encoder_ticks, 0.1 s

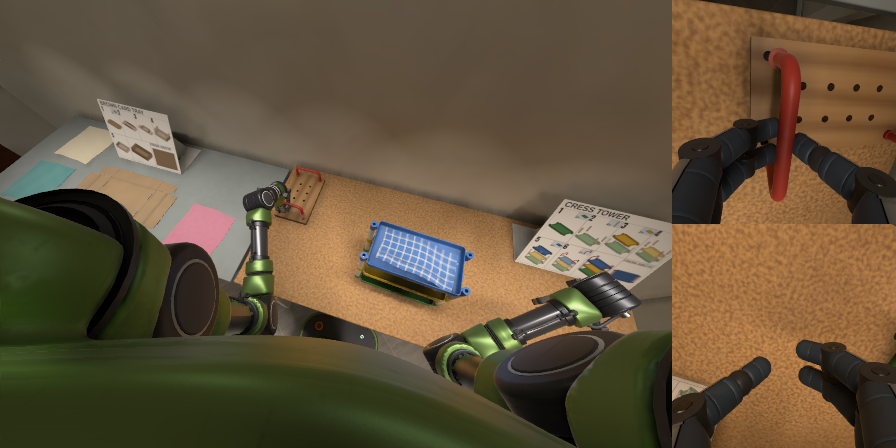R joints 53 2 116 -10 -79 -166, 332 -583 213, 0 0 -100, -37 93 0, 20, tips 0 -19 145, 12 18 147, -12 18 147. L joints 20 -3 101 27 -50 147, 551 331 122, 26 -3 -97, 96 -9 26, 5, tips 0 12 144, 12 -10 146, -12 -10 146. Torso joints 789. Base. Camera 95 14 925, 45 10 -89, 22 -97 0
2651,2071,3370,1937,1148,155,20,0,-19,145,12,18,147,-12,18,147,2272,2019,3203,2356,1479,3719,5,0,12,144,12,-10,146,-12,-10,146,789,0,0,2048

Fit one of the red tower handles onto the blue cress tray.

2651,2071,3370,1937,1148,155,21,0,-19,145,12,18,147,-12,18,147,2259,2019,3267,2335,1420,3753,0,0,-15,128,12,14,133,-12,15,133,789,0,0,2048
